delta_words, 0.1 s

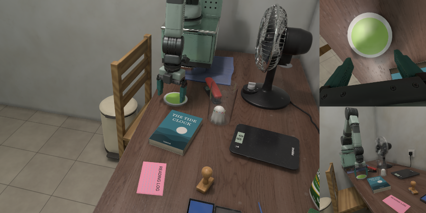R 56 623 992, 0 100 0, 86 0 -51, 94. Camera 669, 1 57 82, 100 -1 0

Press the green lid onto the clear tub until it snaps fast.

R down 13
